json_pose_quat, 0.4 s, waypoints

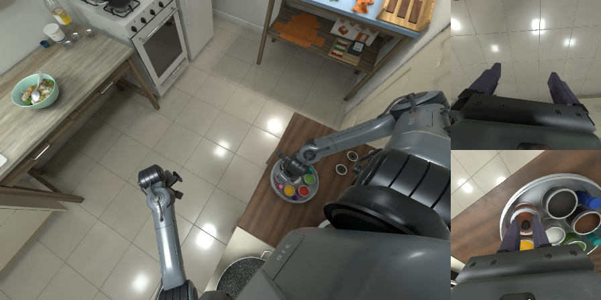R 132 -379 59, 0 0 -100, -10 -100 0, 26. L 462 33 149, 0 0 -100, 0 100 0, 94. Base. Camera 199 -40 940, 25 -26 -93, -72 -69 0
{"right": {"position": [0.132, -0.379, 0.059], "rotation": [0.001, -0.999, 0.049, 0.001], "gripper": 0.026}, "left": {"position": [0.462, 0.033, 0.149], "rotation": [0.000, 0.000, -1.000, 0.000], "gripper": 0.094}, "base": [0.000, 0.000, 0.000]}

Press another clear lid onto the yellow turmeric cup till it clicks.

{"right": {"position": [0.126, -0.387, 0.087], "gripper": 0.032}}
